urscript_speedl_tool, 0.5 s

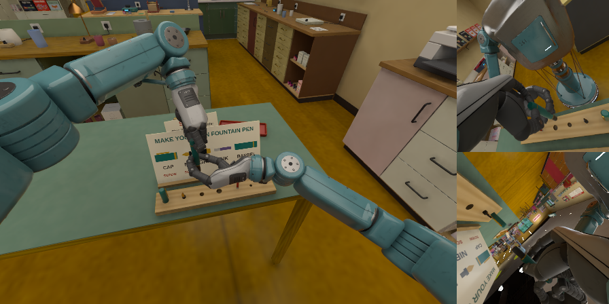R -80 345 340, -77 -3 63, -63 1 -77, 10, tips 15 34 124, 21 59 125, 4 60 125. L -80 302 343, 0 100 1, -55 -1 83, 4, tips 18 -33 106, 18 -60 107, 6 -45 62. Base. Head -6 43. Camera 520, 0 68 73, 100 0 0

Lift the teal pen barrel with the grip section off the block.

speedl(in_tool([0.000, 0.000, 0.000, 0.00, 0.00, 0.00]), a=5) # right
rq_move(255) # right
set_thumb([0.000, 0.002, 0.001]) # right
set_index([0.001, 0.012, 0.005]) # right
set_middle([0.002, -0.001, 0.005]) # right
speedl(in_tool([0.000, 0.000, 0.000, 0.00, 0.00, 0.00]), a=5) # left
rq_move(255) # left
set_thumb([0.000, 0.000, 0.000]) # left
set_index([0.000, 0.000, 0.000]) # left
set_middle([0.000, 0.000, 0.000]) # left
set_base([0.000, 0.000, 0.000])
set_head([0.00, 0.00])
